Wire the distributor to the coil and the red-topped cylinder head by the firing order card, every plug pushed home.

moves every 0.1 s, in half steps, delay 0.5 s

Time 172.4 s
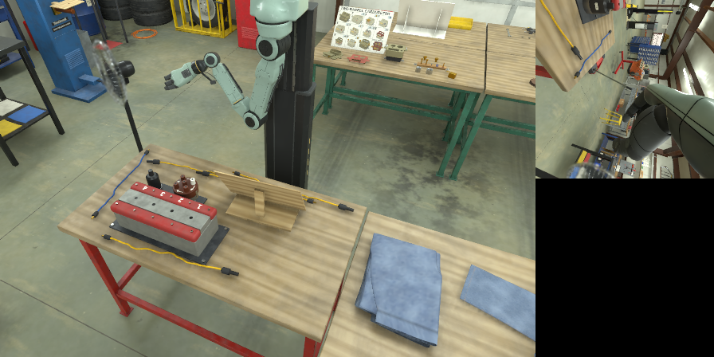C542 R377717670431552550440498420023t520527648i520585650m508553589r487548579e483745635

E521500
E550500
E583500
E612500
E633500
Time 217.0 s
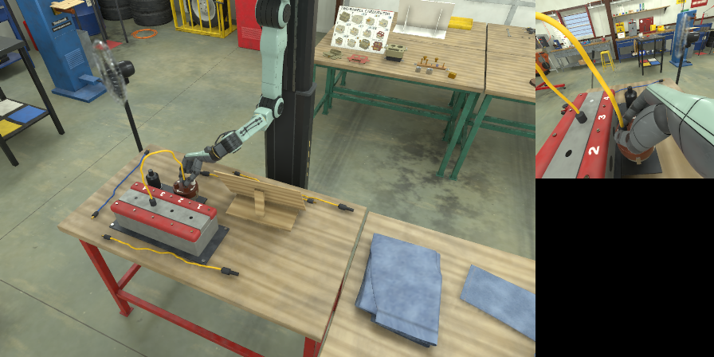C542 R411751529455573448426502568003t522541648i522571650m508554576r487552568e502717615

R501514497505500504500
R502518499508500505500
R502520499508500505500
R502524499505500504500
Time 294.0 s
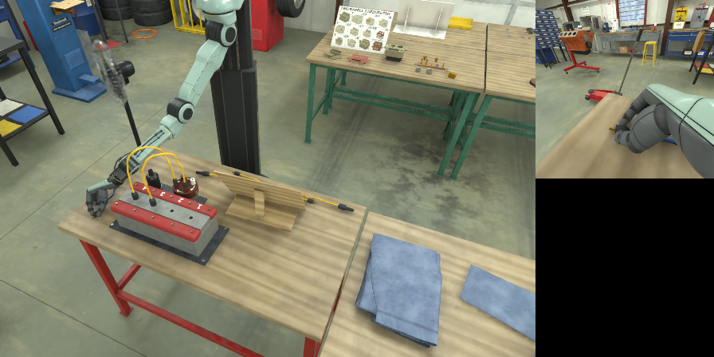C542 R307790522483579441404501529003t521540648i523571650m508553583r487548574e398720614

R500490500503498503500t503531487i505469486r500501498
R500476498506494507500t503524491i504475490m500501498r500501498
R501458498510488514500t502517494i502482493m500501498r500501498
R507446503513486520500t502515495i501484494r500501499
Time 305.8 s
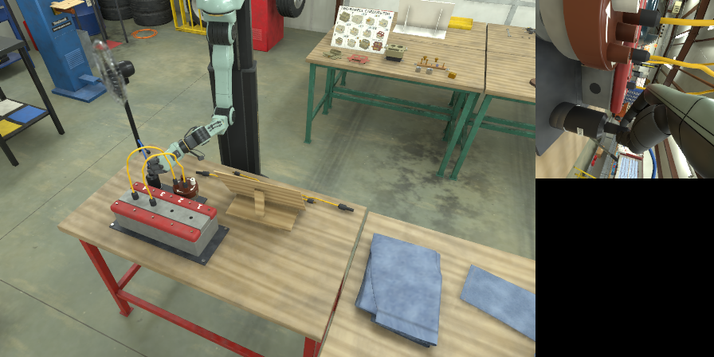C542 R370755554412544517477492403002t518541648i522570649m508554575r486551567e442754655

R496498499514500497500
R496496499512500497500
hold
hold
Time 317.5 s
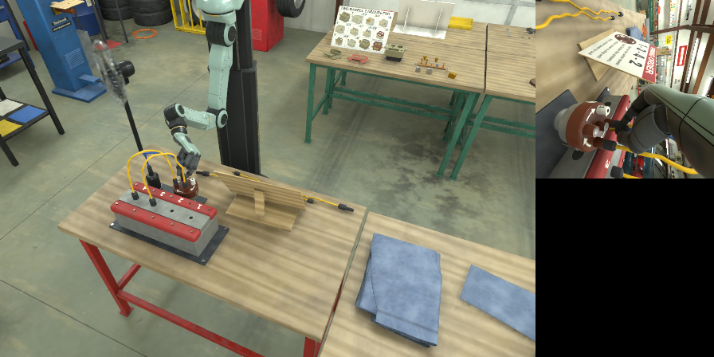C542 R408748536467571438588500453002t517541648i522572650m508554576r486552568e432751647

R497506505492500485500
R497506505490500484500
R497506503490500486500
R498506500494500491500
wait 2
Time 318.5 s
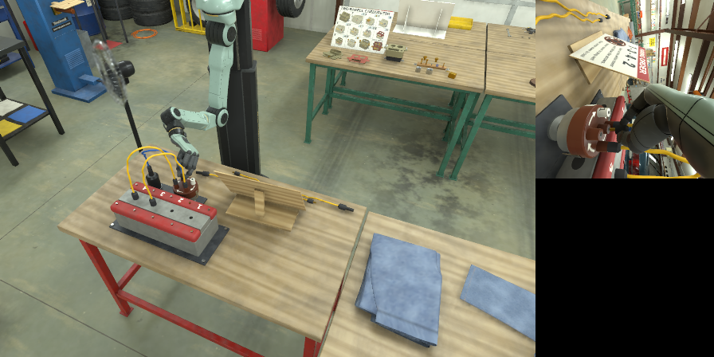C542 R408750537475570432587486453002t517541648i522572650m508554576r486552568e432752652

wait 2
R502502500
R502504500
R500506500
R500508500
R500508500
hold
R500506500
hold
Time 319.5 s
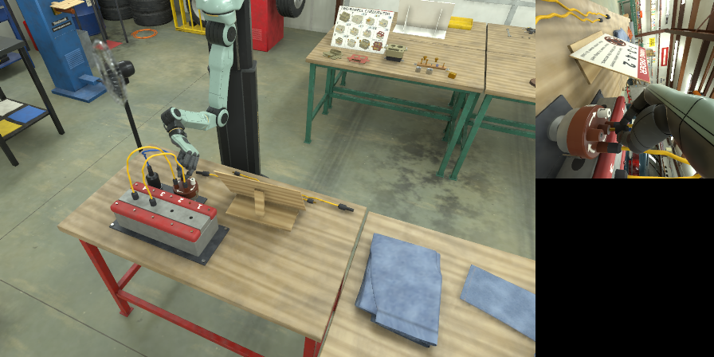C542 R408750537475570433587486453002t517541648i522572650m508554576r486552568e432752652

hold
R498504500499498496500
R496508501498498492500
R496512499498500492500
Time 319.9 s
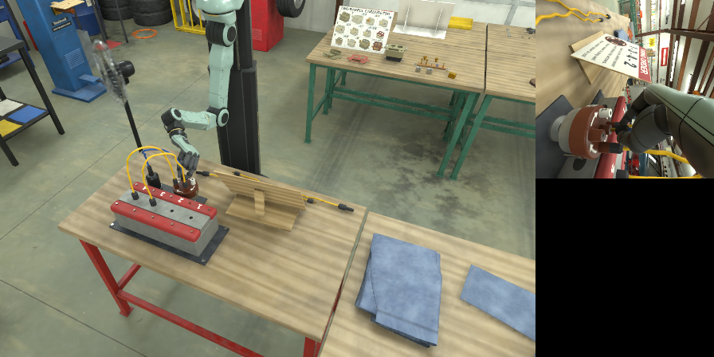C542 R408751537475569432587486453002t516542648i522572650m508554576r486552568e432752652

R498514499498500492500
R498516500496500493500
R498518500496500493500
R498520500498500492500
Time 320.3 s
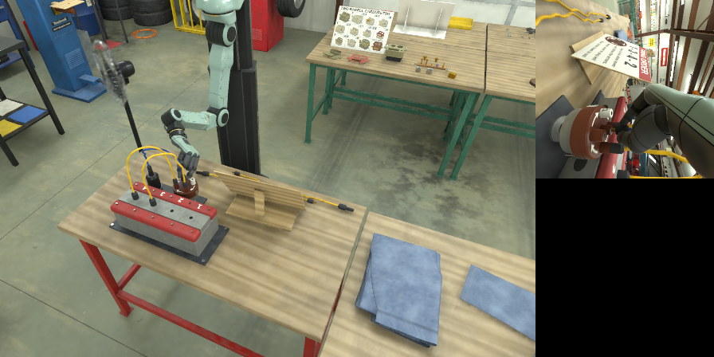C542 R408752537476569432587485454002t516542648i522572650m508554576r486552568e432752653

R498522499499500494500
R497526497
R497528497
hold
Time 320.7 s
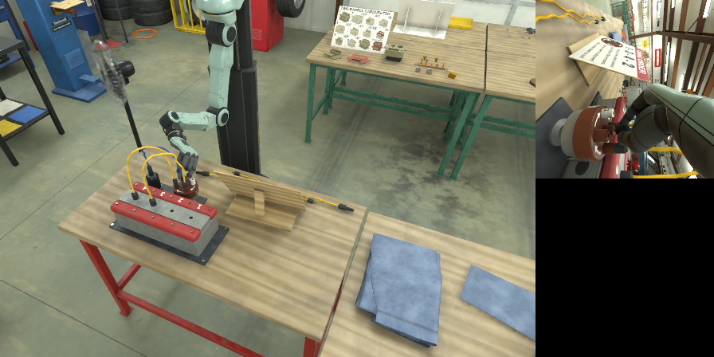C542 R408753537480569430586478455002t515542648i522572650m508554576r486552568e432753654

hold
hold
hold
R499508496505500503500
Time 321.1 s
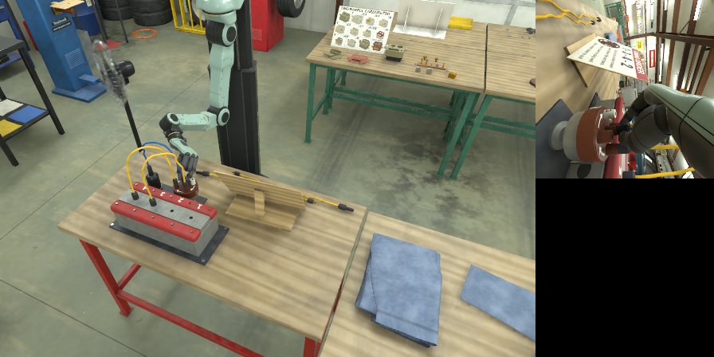C542 R408755538483568428585474455001t513543647i522572650m508554576r486552568e433753656

R499500496508500508500
R501496496509500510500
R501494496506500509500
hold
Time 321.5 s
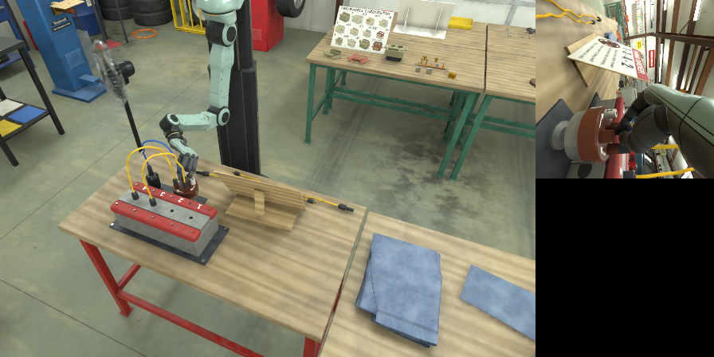C542 R408755538483567428585473455001t513543647i522572650m508554576r486552568e433753656

R500496498
hold
hold
hold
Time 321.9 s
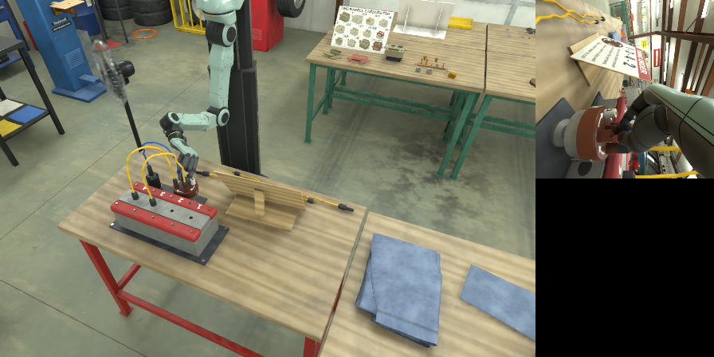C542 R408755538480569431586479454002t515542648i522572650m508554576r486552568e433753654

R500500498t507535485
R500502498t507529489i504472488m500499502r500499501
Rt505509497i501491496m500499506r500498505
R500498500t504489501i498509500m499498511r500495509
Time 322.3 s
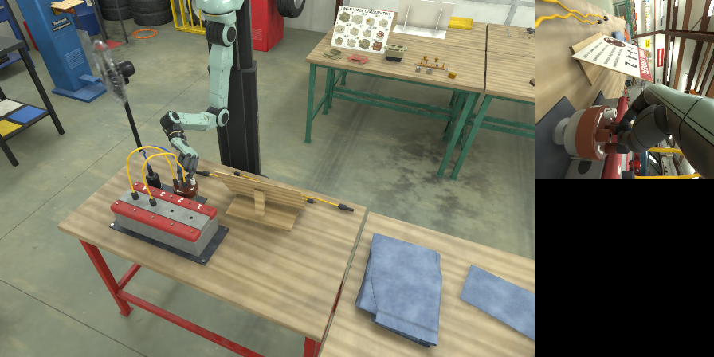C542 R408754537479570432587481454002t516542648i523571650m508554576r486552568e433753654

R501494504t503485501i497514500m499499507r500497509
R502486510t503484501i497516501m500500503r500499508
R504476518t501491500i499508500m500500503r500501505
R507468521502502500500t500498500m500500503r500501502
R510464526506510492500i500499500
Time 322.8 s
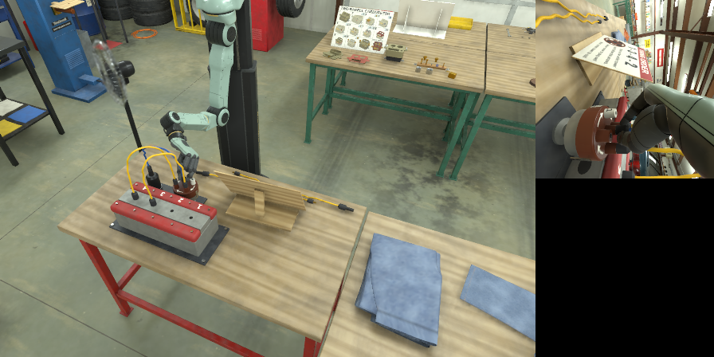C542 R408754537479570431587481454002t516541648i522572650m509553578r486551569e433753654

R517464529510518481500m500500502
R538464528514524474500t500501500
R561468524519526469500i500499500
R586478515521526466500
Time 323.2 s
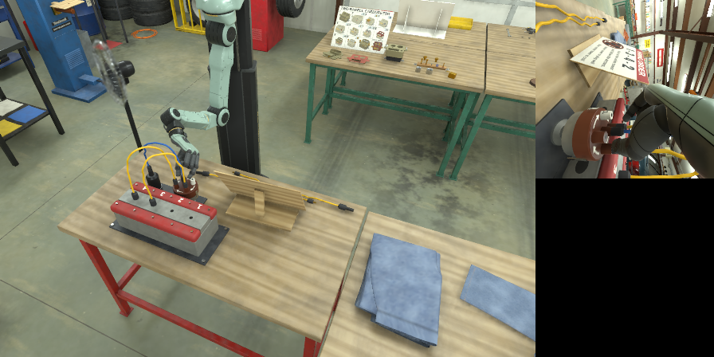C542 R409750540478570432587482454025t520525649i520587650m508552587r486548580e433753654

R602490505518526465500
R609498499517522467500
R612502494513518470500
R611508492512518472500
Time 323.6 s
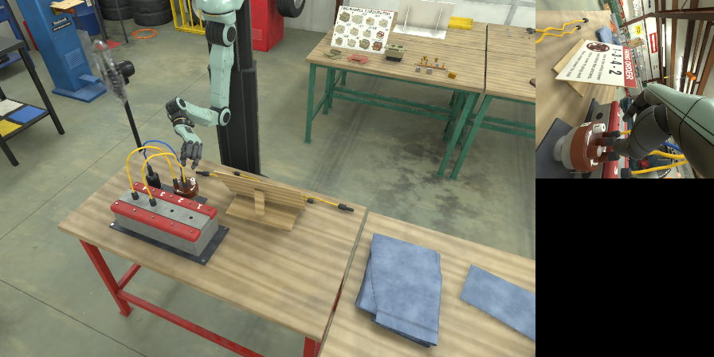C542 R415743547481579441575474440024t519526649i520587650m508552589r486549580e434753656

R611512490512516474500
R612516488512514474500
R612518486510512475500
R610518486509512475500
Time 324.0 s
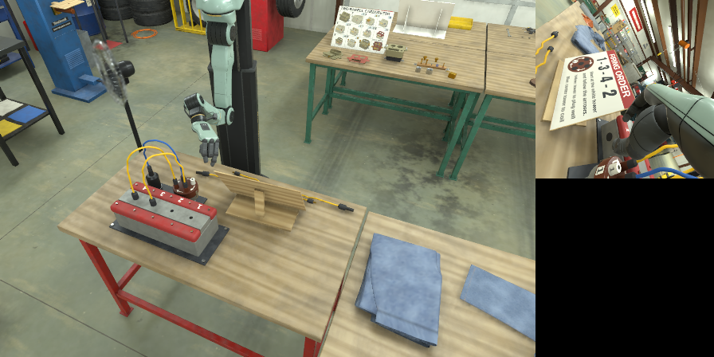C542 R439741548492590456555467423024t519526649i520586650m508552589r486549580e440754657

R610520486509512475500
R609524484509512477500
R609526484509514477500
R609526484509514477500
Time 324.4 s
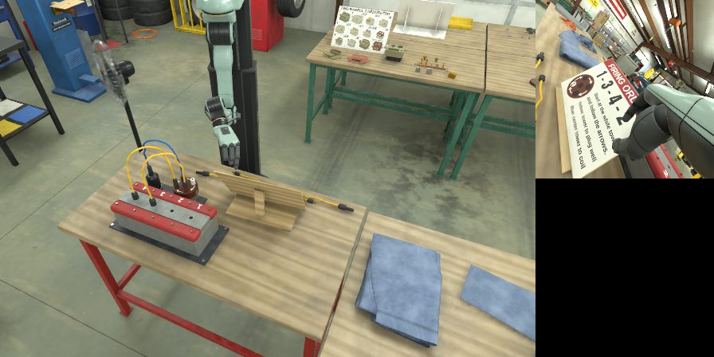C542 R464744546505594466538466414024t519526649i520586650m508552589r486549580e445754657

R609528484507514478500
R607530485507514478500
R607532483507514478500
R607534483507514478500
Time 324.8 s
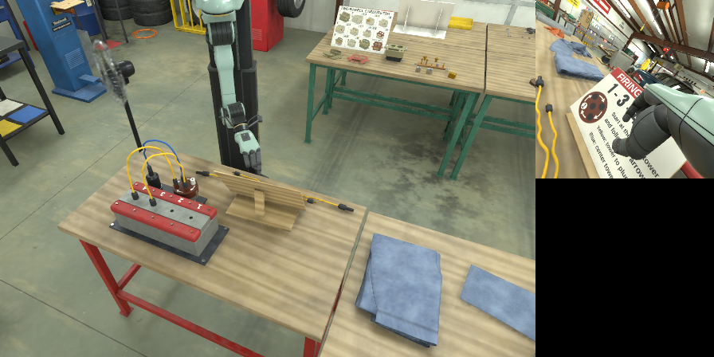C542 R489749543518594471523468408024t519526649i520586650m508552589r486549580e450754655

R607536483509516477500
R605540483509518477500
R603542484509518477500
R601544482509520475500
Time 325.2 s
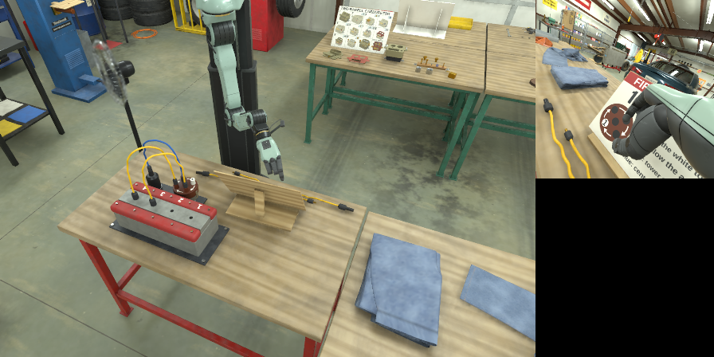C542 R514755539531592475507471404024t519526649i520586650m508552589r486549580e456753652

R601548482508524473500
R590552483510524471500
R578554483510524471500
R556548487509524475500
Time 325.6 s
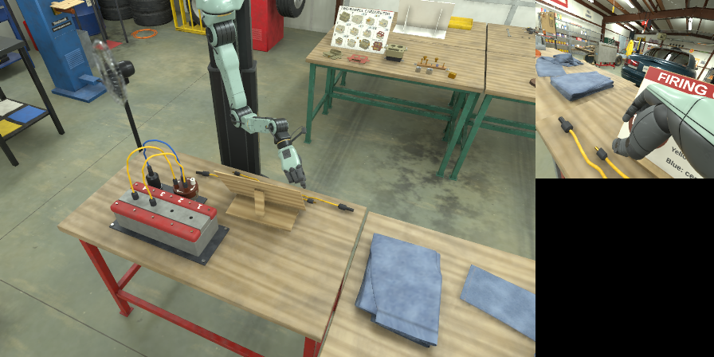C542 R539763536543587476490478403024t519526649i520586650m508552589r486549580e465750647

R535540492508520480500
R517530494505514485500
R507520496504510489500
hold
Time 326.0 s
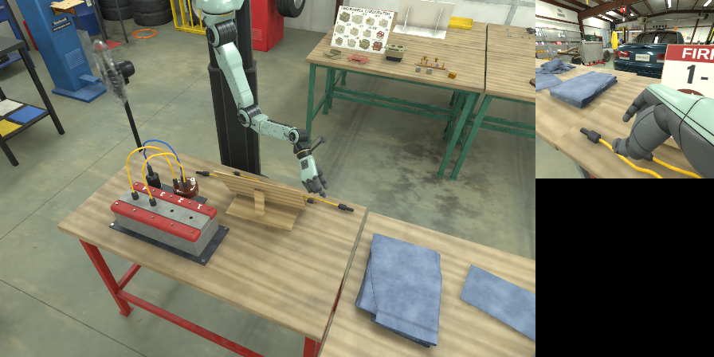C542 R560774532556579474470490405024t519526649i520586650m508552589r486549580e476745641

hold
R500500498
hold
hold
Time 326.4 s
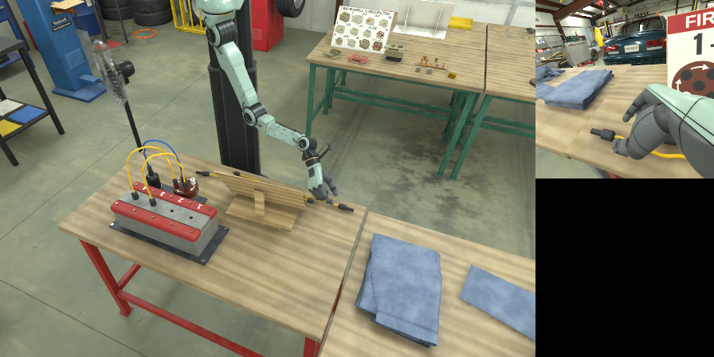C542 R568781530563572469457499410024t519526649i520586650m508552589r486549580e482742638

hold
hold
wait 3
R515508492
R527518485500502498500
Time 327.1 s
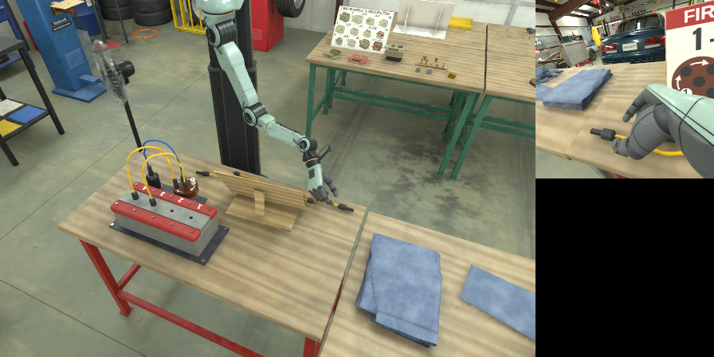C542 R568782530563571469456500410024t519526649i520586650m508552589r486549580e483741638

R531522484
R527522485
R520520489498500500500
R513516493
R505512497
R504510499
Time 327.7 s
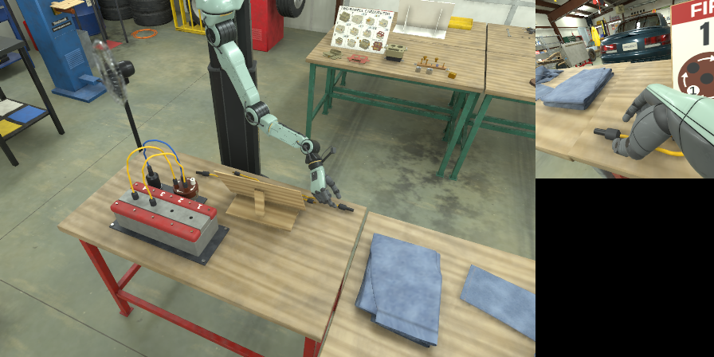C542 R572785528563571469455501411024t519526649i520586650m508552589r486549580e486739635

hold
R500502500
hold
hold
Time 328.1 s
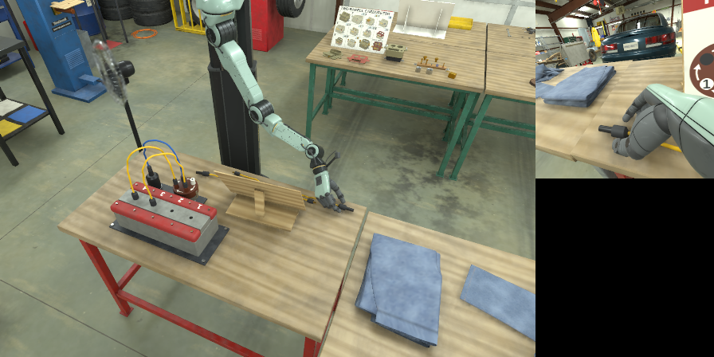C542 R577789525563570468455500411024t519526649i520586650m508552589r486549580e491734631

hold
hold
Rt499500500
R500502500
hold
Rt498500499
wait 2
Rt499501500i500498500
Rt499503500i500495500
hold
Rt499504500i500495500
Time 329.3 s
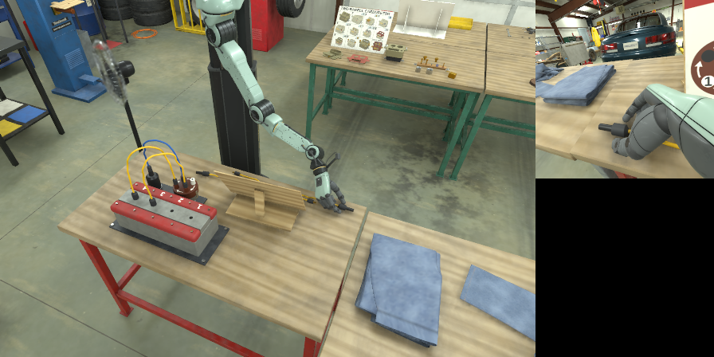C542 R577790525563570468455500411024t520526648i520586650m508552589r486549580e492733631

Ri500495500
Rt499503500i500495500
Rt499503500i501494500
Rt499504500i501494500
Rt499504500i501494500
Rt499504500i501494500
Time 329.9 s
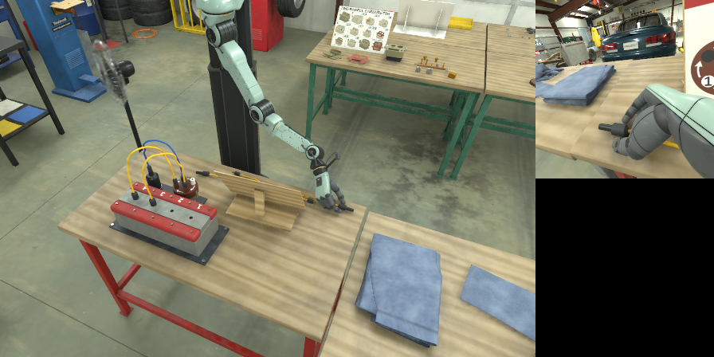C542 R577790525563570468455500411019t520528648i520582650m508552589r486549580e492733631

Rt499500500i500498500
Rt500514496i502487495m500500498r500500498
Rt501527491i504475489m500500496r500500496
Rt502537486i506467484
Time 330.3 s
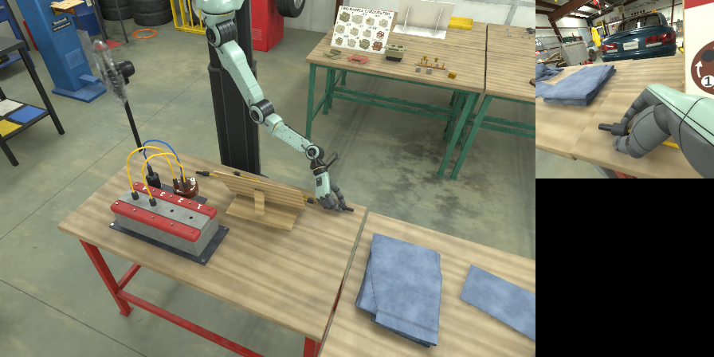C542 R577790525563570468455500411013t521531649i521575650m508552589r486549580e492733631

Rm500500496r500500496
Rt503536486i506467484m500500496r500500497
Rm500500496r500500497
Rm500500496r500501497
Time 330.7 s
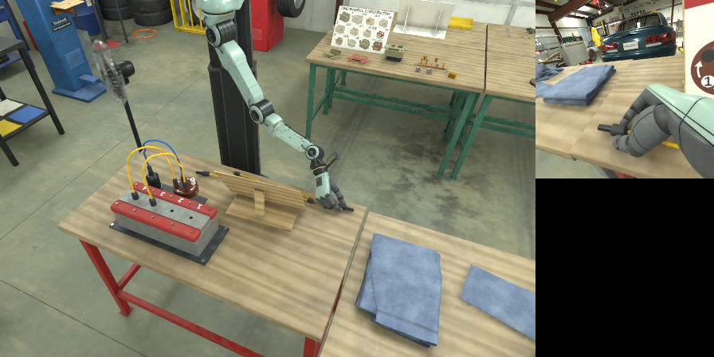C542 R577790525563570468455500411011t521532649i521572650m508552589r486549580e492733631

hold
Rt503535487m500500496r500501497
hold
R500498500m500501497r500501497
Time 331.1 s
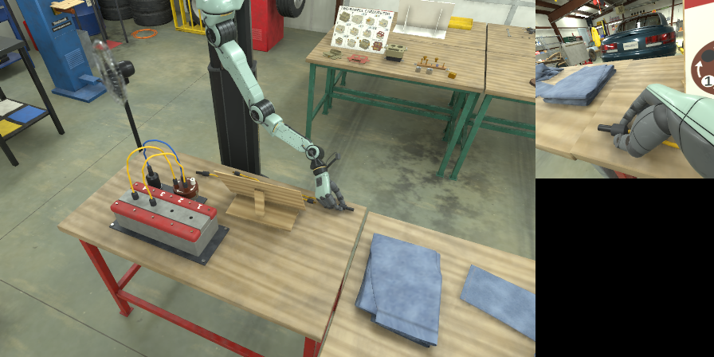C542 R577790525563570468455500411008t521534648i522571650m508552584r486549575e492733631

R498488500499502502500
R496472499497504505500t504532488i504469486m500502498r500501498
R492450500494506510500t505525492i503476490m500501498r500501498
R488432503493506514500t504518495i501483494m500501498r500501498
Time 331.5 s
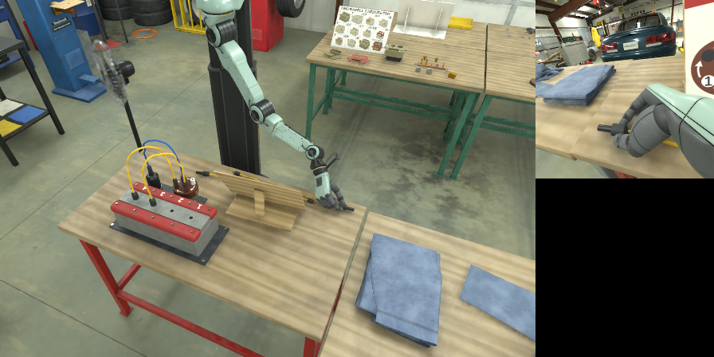C542 R577790525563570468455500411008t521534648i523571650m508552579r486550571e492733631

R483410506494506516500t505518495m500500499r500501499
R477392507492508520500t505522493i502480492
R473384508493508522500t504526492i504476491m500500501
R472384511493508522500t503529490i505473488
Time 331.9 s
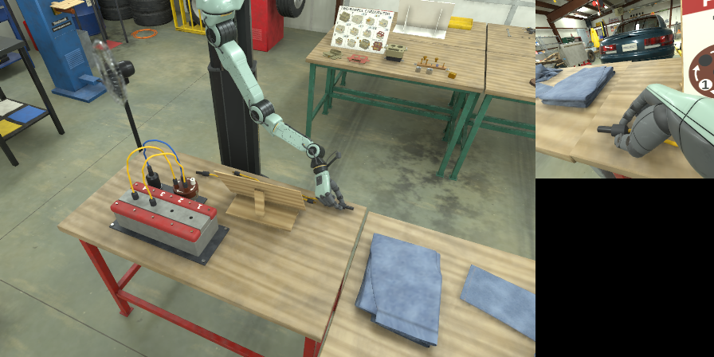C542 R576787525562571466454498411009t519535648i523571650m508554576r486551568e491734631

R466384512493508522500t504532488i506470486
R460386512495508522500t504535487i506466484
R452388515495508522500r500500501
R449392518497508521500
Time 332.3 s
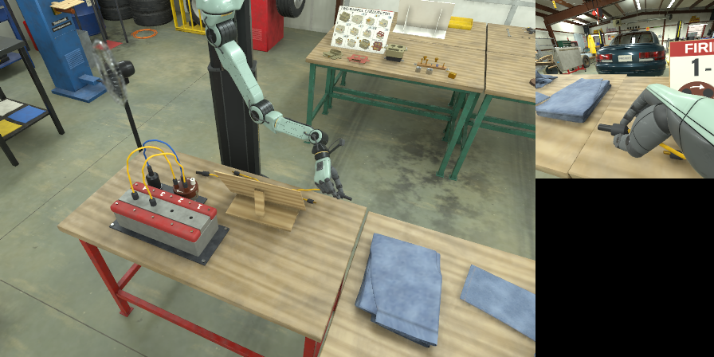C542 R572769526550576459450487414010t521534648i521571650m508554574r486552567e491736634

R443396522496508519500t504535486
R438400523496508519500
R430404527498508519500
R424408528498508519500
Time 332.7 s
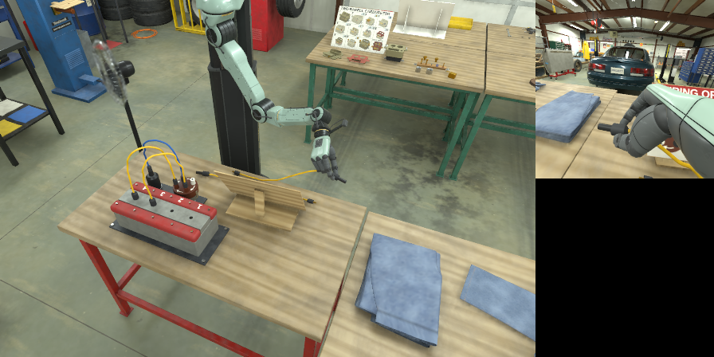C542 R563743528535581453448475418009t521534648i521571650m508554575r486552567e494734635

R419416530498508519500
R417420532498510517500
R413424533498510517500
R411428533500510516500
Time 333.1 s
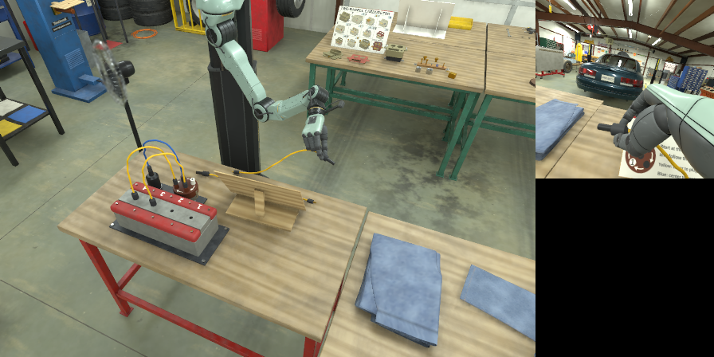C542 R550721533520584449448465422009t521535648i522571650m508554575r486552568e495733634

R407432532499510515500
R403436533499510515500
R401440532501512514500
R401442532501512514500
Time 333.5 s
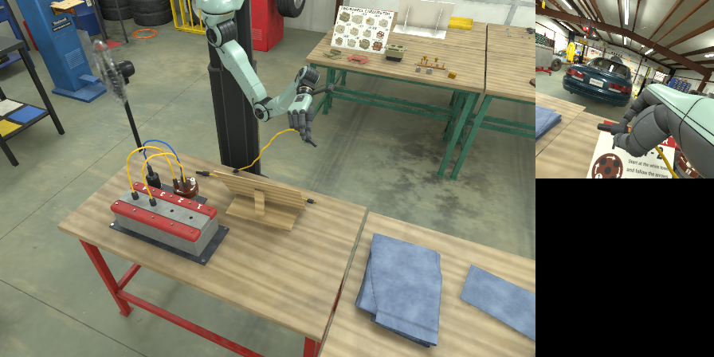C542 R532702540506584447449457426009t521535648i522572650m508554575r486552568e496732632

R398444530502510516500
R395448527502512516500
R391452524502512516500
R397458518504512516500
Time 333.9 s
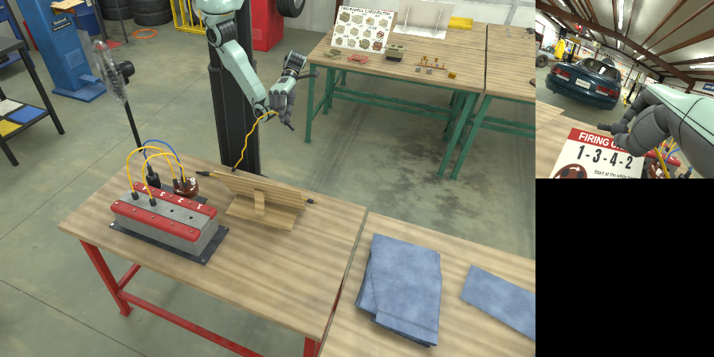C542 R511687548494584446449451430009t521535648i522571650m508554575r486552568e496730630

R437476511
R478492503
R498498500501502504500
R502498500
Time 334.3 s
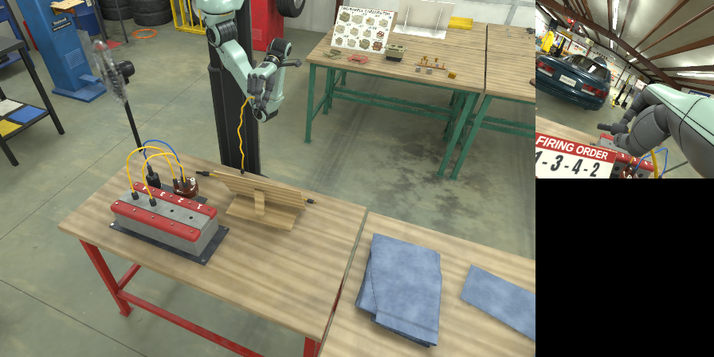C542 R488675555481583447449446433009t521535648i522571650m508554575r486552568e495727624

hold
hold
hold
hold
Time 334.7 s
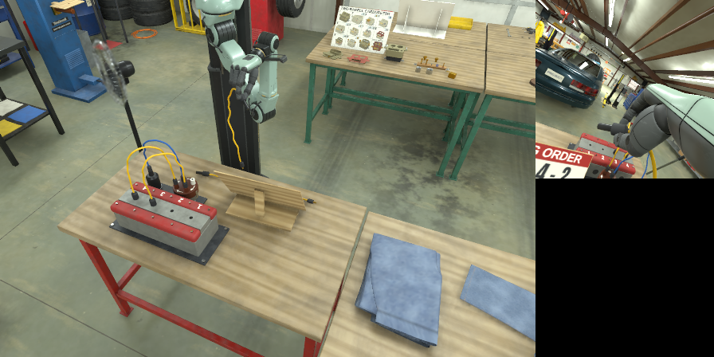C542 R474669558474582450449444435009t521535648i522571650m508554575r486552568e493725618

R500498500
Rt505535486
hold
hold
